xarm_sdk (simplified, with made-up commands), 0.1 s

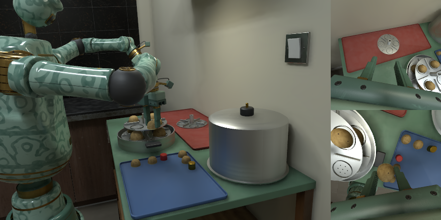R 460 -123 131, 1 0 -100, 49 -87 1, 40. L 569 297 268, 57 -31 -76, -48 -88 0, 44. Base. Camera 279 -996 399, 25 94 -24, 96 -27 -6
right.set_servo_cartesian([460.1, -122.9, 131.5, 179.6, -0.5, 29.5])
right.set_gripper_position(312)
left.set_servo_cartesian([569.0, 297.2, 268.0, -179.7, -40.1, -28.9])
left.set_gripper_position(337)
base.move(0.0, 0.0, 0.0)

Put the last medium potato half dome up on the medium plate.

right.set_servo_cartesian([442.7, -75.1, 140.0, 179.6, -0.4, 36.0])
right.set_gripper_position(7)
base.move(0.1, 0.0, 0.0)
